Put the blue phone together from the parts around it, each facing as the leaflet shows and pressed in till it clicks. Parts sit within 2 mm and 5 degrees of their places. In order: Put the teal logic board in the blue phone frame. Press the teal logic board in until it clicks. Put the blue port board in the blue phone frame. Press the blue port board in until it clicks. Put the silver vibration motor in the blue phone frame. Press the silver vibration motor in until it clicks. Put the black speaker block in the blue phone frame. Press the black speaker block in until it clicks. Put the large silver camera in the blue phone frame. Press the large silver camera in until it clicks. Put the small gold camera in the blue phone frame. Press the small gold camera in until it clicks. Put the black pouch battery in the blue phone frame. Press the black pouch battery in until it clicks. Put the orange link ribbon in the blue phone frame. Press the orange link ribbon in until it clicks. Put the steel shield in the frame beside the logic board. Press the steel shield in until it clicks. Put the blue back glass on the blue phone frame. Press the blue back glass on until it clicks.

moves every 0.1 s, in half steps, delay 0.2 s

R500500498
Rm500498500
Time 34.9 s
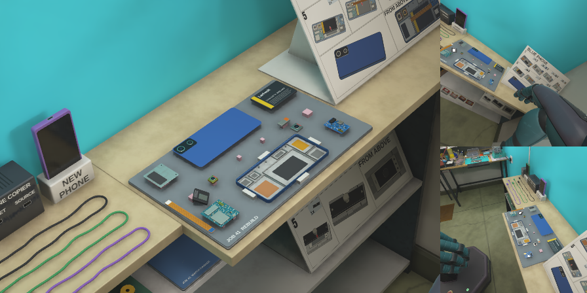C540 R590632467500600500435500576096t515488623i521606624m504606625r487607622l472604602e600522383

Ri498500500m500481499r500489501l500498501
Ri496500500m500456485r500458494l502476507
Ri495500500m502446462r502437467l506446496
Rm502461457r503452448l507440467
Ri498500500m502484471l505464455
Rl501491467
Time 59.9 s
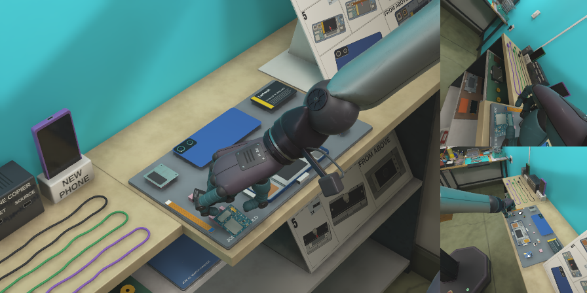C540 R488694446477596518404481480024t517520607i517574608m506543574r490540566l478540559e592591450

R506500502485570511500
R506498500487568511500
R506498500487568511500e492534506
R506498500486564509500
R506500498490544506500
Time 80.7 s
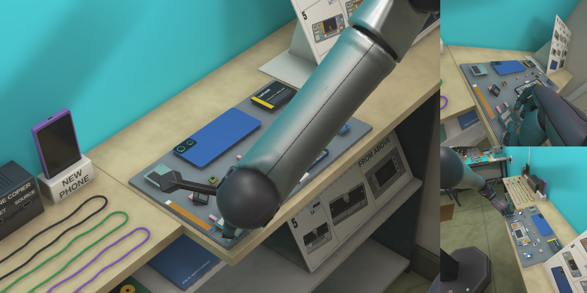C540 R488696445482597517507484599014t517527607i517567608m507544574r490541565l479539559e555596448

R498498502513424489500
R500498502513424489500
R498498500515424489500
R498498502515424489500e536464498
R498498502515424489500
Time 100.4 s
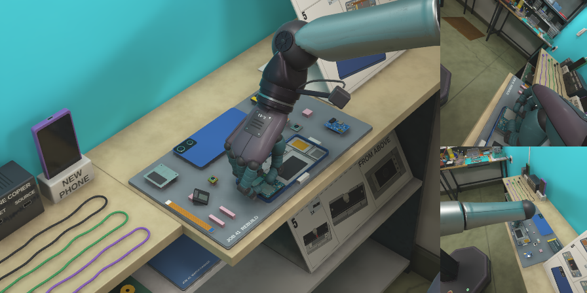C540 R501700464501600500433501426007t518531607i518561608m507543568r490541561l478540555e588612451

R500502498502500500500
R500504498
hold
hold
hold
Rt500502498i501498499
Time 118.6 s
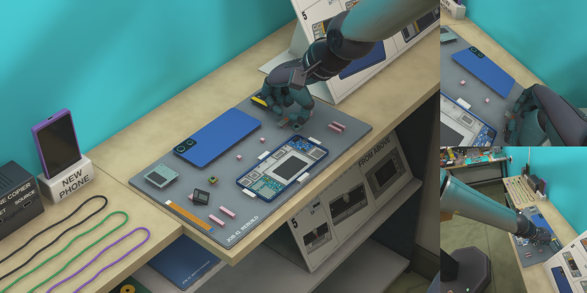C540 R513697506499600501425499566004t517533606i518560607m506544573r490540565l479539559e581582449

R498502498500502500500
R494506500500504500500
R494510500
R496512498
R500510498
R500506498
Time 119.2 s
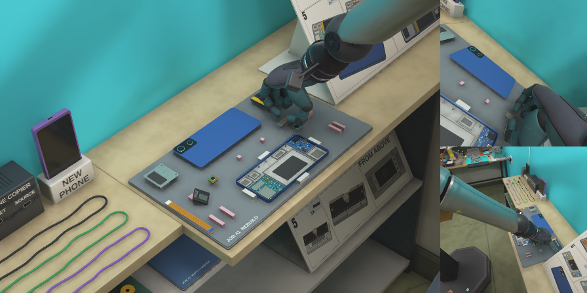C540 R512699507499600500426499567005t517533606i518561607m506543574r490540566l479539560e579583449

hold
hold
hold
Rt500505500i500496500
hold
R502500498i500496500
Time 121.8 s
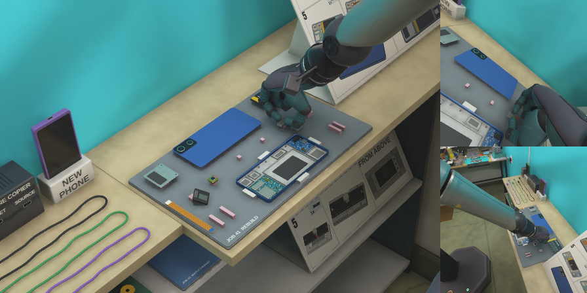C540 R511698501499600500427499568000t517535606i518557608m507544569r490541561l479540555e575578447

R488500430496506502500
R491508448498504502500
R496514466
R499512484500502500500
hold
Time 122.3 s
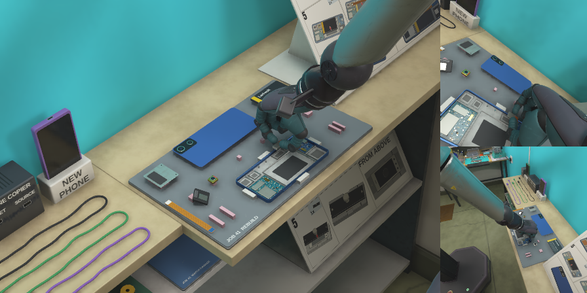C540 R509700487497600498430499571000t517535606i518557608m507544569r490541561l479540555e567571444

hold
hold
R502500498
R500502498
Ri500497498
R500500498500500502500
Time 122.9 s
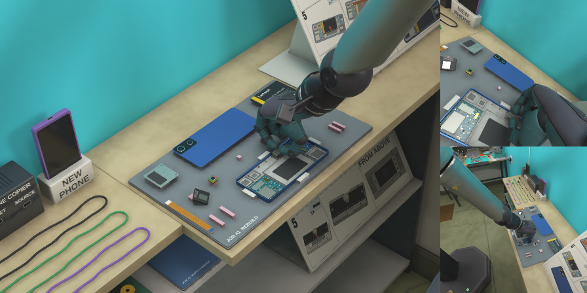C540 R509700487497600498430500571000t517535606i518557608m507544569r490541561l479540555e566572444

hold
hold
hold
Rt500502499i500498499
Rt500501500i500499500
Rt500499500i500501500
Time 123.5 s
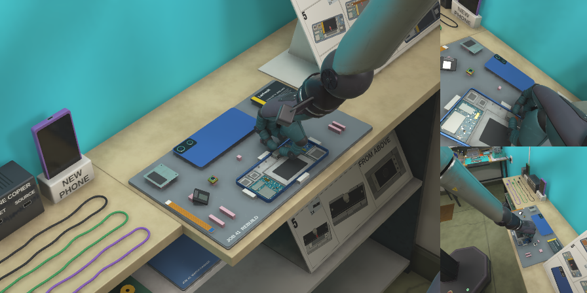C540 R509701487496600498430499571000t517535606i518557608m507544569r490541561l479540555e566572445

Rt500497500i500503500
hold
Rt500499500i499503500m500500502r500500502l500500501
Rm500500504l500499502
R502496498t500501500i500501500m500500502r500499503l500499503
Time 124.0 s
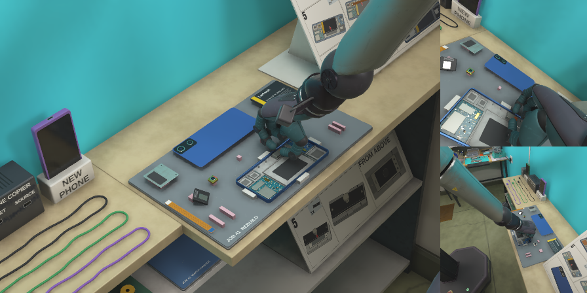C540 R509701487496600498430499571004t517532606i518559608m507544569r490541561l479540555e566572445

R502492498m500500502r500500502
R502488498m500500502r500500502l500500502
R500484498
R502476498498500498500m500500502
R508470496496500496500
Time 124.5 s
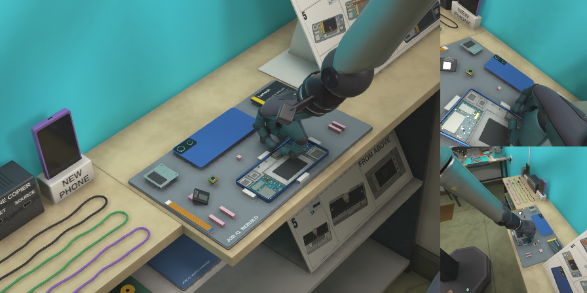C540 R509699487496600498430499571004t517533607i518561608m507543573r491541565l479539559e567571444

R519472487493500488500
R533480478489500483500
R537490474487498479500
R535494478487500481500
R523498485491500486500
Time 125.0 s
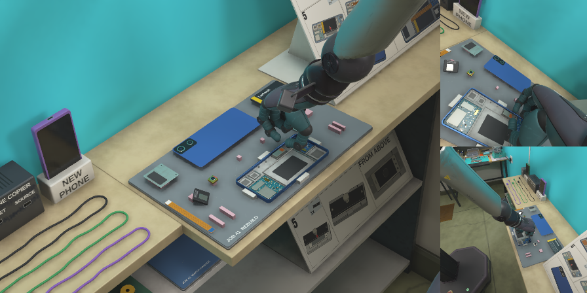C540 R514694484506600492430510571004t517533607i518561608m507543574r491541565l479539559e565564441

R512498491
hold
hold
hold
R496504494t499488500i498512500
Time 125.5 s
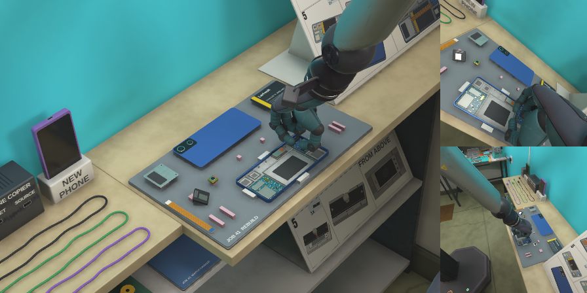C540 R517694482512599488431517571004t517533607i518561608m507543574r491541565l479539559e564562439

R492508490498500500500t498480506i497523507
R491510488t496480509i497519507
R496508494t498488506i499511505
R500506496t499494503i500503502
R502508498
R502510498
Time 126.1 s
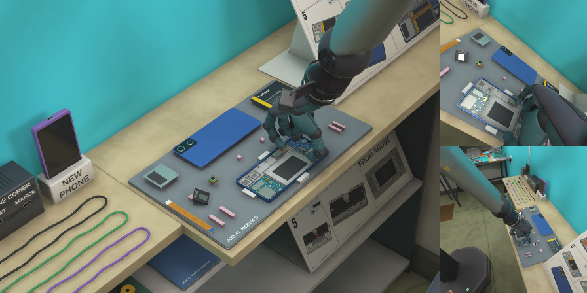C540 R516696481512598487431517570038t514511615i515584616m507543574r491541565l479539559e562563440

R500512500t501500500
R502512498
R502516498500500498500
R504520496i500503501
R504522496
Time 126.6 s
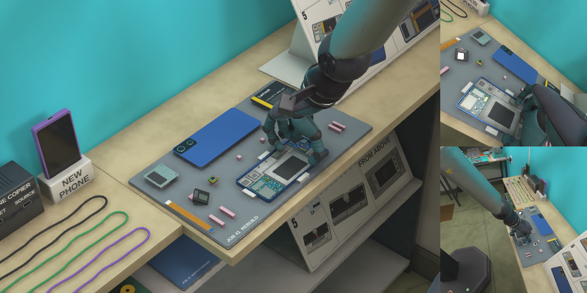C540 R516697481511599488431516571038t515510615i515581615m507543574r491541565l479539559e561565440

R506520494i499506503
Ri499507504
R506508492i499509504
R506498492i499510504
R506488494i499511504
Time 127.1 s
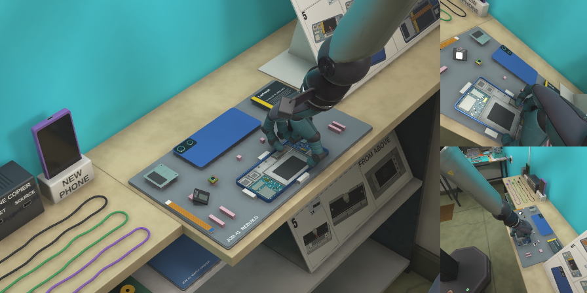C540 R515698481510599489431515571037t515510615i515580615m507543574r491541565l479539559e561565441

R504480496i499510503
R502482498
Ri500500499
Ri501495498
R502496498i501494498
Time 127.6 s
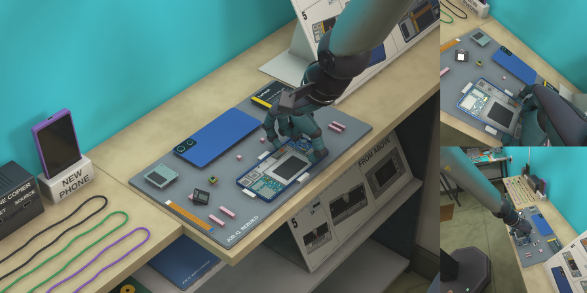C540 R516695481512599488431517571043t515510615i514591619m507543574r491541565l479539559e561562439

hold
R498498498500496502500t500503496i501494492
R486500491500476508500t501512491i501488491
R471500481499452516500i501489493
R461500478501436522500t501509495i501491498
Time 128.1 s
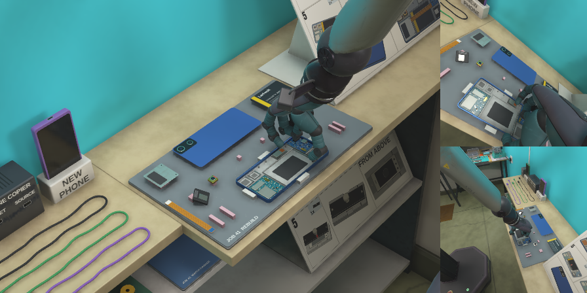C540 R515695480512599488430517569035t515512613i516580612m507543574r491541565l479539559e564563440

R457496480503428526500t501503499e672628539
R455494482505426526500
R455494484507428526500i500499500
R455496482509428526500t500501500
R455498480511428523500t499500499i500498499
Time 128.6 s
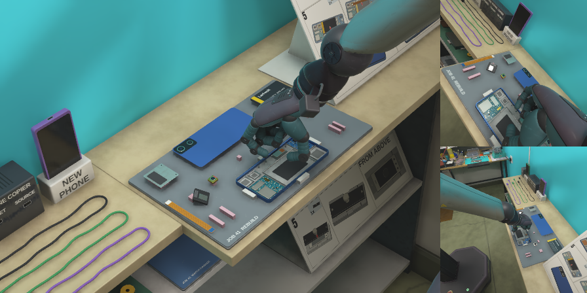C540 R505695476500600493402502521018t517523607i517569608m507543574r491541565l479539559e596589448

R455498478513426523500t500501499i501497499m500500497r499500498l500500498
R455498478513426521500i500499500m499500500r499500500l501500500
R455500476515426519500t500503500i500499500m500500498r500500499l500500499
R453500476517428519500t500501501i499502501m500500502r500500502l500500501
R453500476521428517500
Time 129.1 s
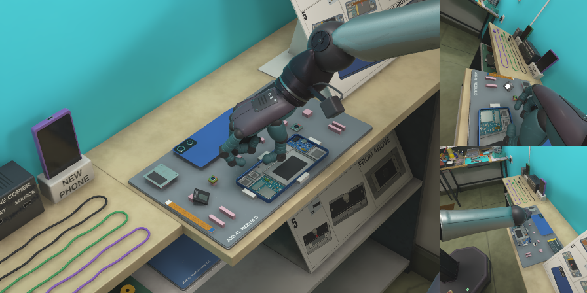C540 R494695471486599498408486464016t517525606i517567607m506543573r490541565l479539559e599614449

R455500476523428517500
R455500476525428515500e430528506
R455500476527430515500
R453500478529430515500
R455500478529432513500
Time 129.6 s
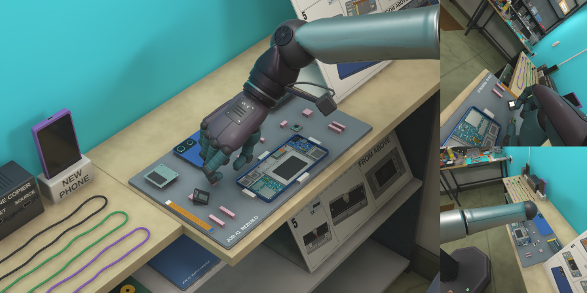C540 R485695467474596503439486422016t517525607i517569608m506543575r490541566l478539559e585622450

R459506478529436511500
R465510482526446509500
R477510487518464507500
R490504495
hold
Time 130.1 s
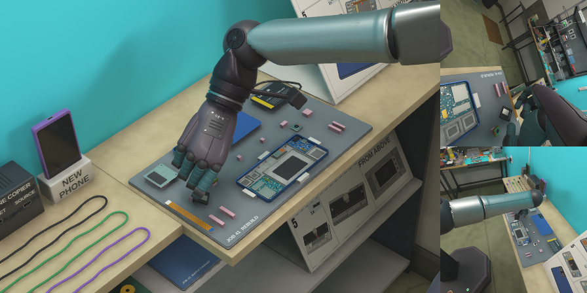C540 R474696463461592508486503401016t517525607i517569608m506543575r490541566l478539559e570621450

hold
R506508496496496502500
R510516492494492504500
R508518492494492504500
R502514496
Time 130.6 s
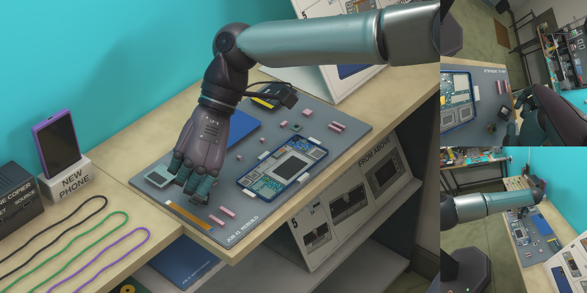C540 R474697462460591506490502401016t517525607i517569608m506543575r490541566l478539559e570623449

R498510498
R498506498
hold
R500500498
hold
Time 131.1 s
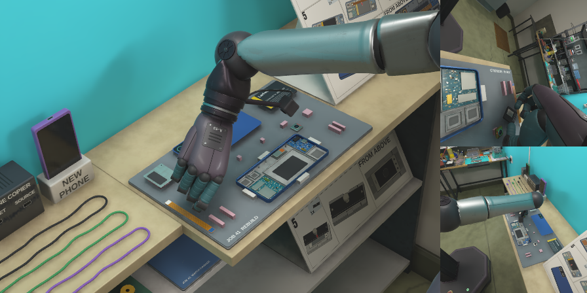C540 R474700461459591503492500400016t517525607i517569608m506543575r490541566l478539559e568625449

hold
Rt501505500i501495500
hold
Ri501495500
Rt500499499i500499499
Rt500500498i500498498m500500498r500500498l501500499
Rm500500497r500500497l501500497
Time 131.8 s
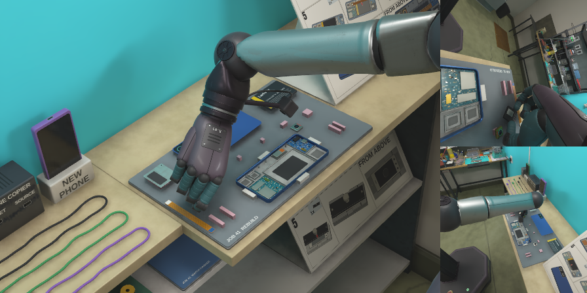C540 R474700461459591503492500400012t518528607i518565608m506543575r490541566l478539559e568625449

R502498500t500502499m500500497r500500497
R504496500i500498500m500500497r500500497
R504490500m500500497l500501498
R502484498r500501498
R500480498
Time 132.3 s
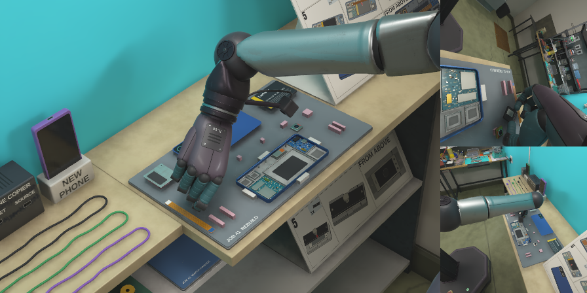C540 R474700462459591503492500400011t518528606i517565608m506543570r490540562l479540556e569624449

R500478498e504498500
R500480498e502500500
hold
hold
hold
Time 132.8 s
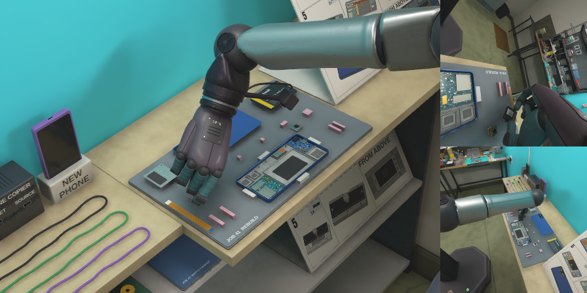C540 R474696461459591503492500400011t518528606i517565608m506543569r490541561l479540555e570623449

R512492503494514498500
R527486511488528497500
R539486518482542493500
R545492520478550493500
R549496522476554491500
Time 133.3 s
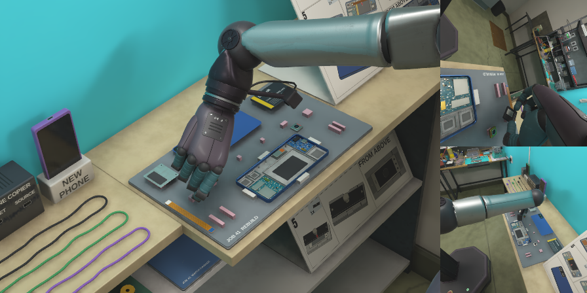C540 R477695463460592504482496402011t518528606i517565608m506543569r490541561l479540555e575623450

R549498522476556491500
R549498522478558491500
R549498522480558493500e575502488
R551498521480558493500e575500486
R549498522480558491500e571494484
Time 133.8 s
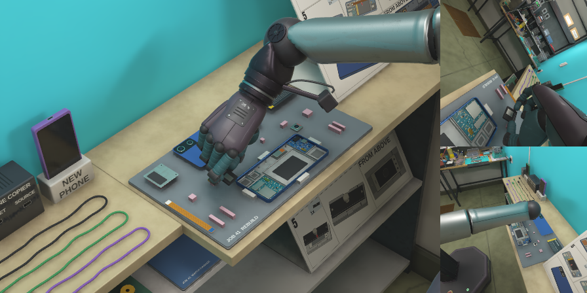C540 R488694468469595502442483420011t518528606i517565608m506543569r490541561l479540555e591623449

R549498522482558491500
R549498522484558491500
R549498524486560491500
R549498524486560491500
R549498522486560491500
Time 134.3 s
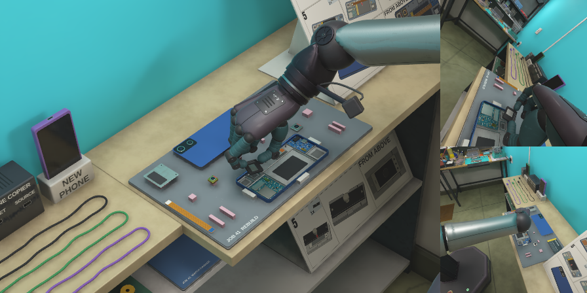C540 R500694474477597501410479462011t518528606i517565608m506543569r490541561l479540555e607619446

R549498522488558491500
R549498522487560489500
R547498522489560489500
R547498522489560489500
R547500522491560488500
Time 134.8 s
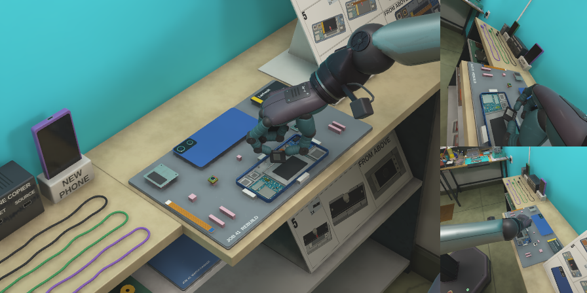C540 R511694480485599499402485509011t518528606i517565608m506543569r490541561l479540555e614604444

R549500522491560488500
R549502522493560488500t499500500i501496498m500501499
R547508520495560488500
R543516520497556488500
R533522516500540492500
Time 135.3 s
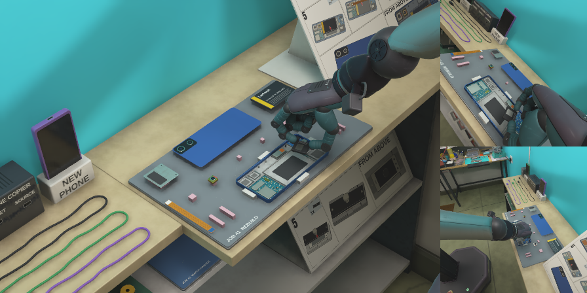C540 R522695485493600498416495553012t517528607i518564607m506544568r490541561l479540555e602580444

R518526509500522494500
R508520502
R502510498500502498500
hold
hold
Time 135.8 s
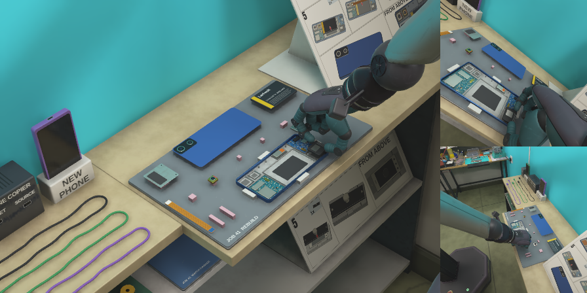C540 R527700487496600498427499568012t517527607i518564607m506544568r490541561l479540555e590574445

R500502498500500498500
R502504496
R502504496
Ri500498499
hold
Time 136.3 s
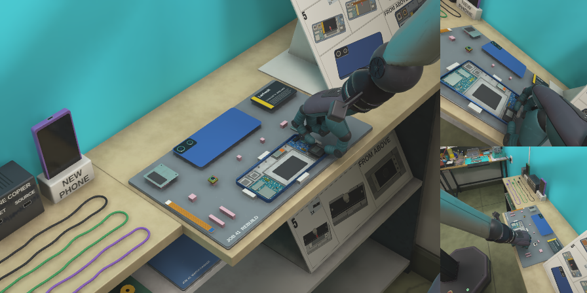C540 R527700487497600498427499568012t517527607i518564607m506544568r490541561l479540555e589574445

hold
Rt500501499
Rt500501500i500499500
Rt500499500i500501500
Rt500498500i500502500
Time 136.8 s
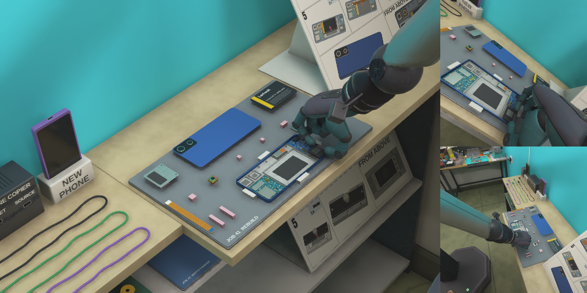C540 R527701487497600498427499568012t517528607i518564607m506544568r490541561l479540555e589574445

hold
Ri500502500m500500502r500500502l500500502
Rm500499504
R500496498m500499505r500500502
R500492498r500500502l500500502
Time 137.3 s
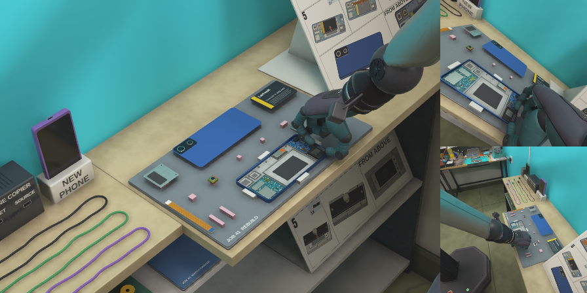C540 R527701487497600498427499568015t517526607i518567607m506544570r490541563l478540556e589574445

R500488498m500500502r500500502
R500484498
R502476498r500499501l500499501
R504470494498500496500r500499501
R513472481493500488500l501499501
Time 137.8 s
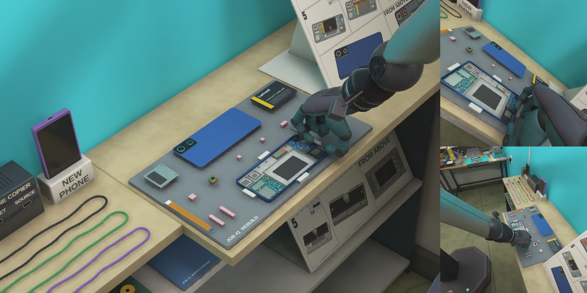C540 R527699487497600498427499568015t517526607i518567607m506543574r490541565l478540558e589572445

R520482469487500481500
R524488465485500479500
R522494467487500481500
R517496477491500486500
hold
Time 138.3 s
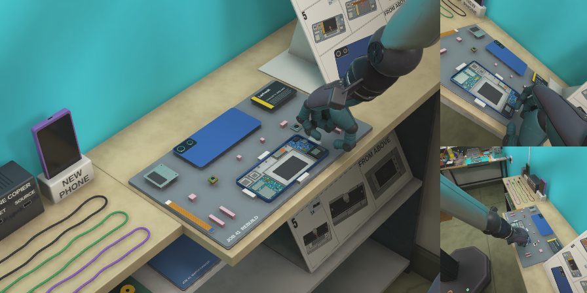C540 R531694482508599491428512568015t517526607i518567607m506543574r490540566l479539559e581563441

hold
hold
hold
R500504498t498489502i498512502
R500510498t497486508i498515508
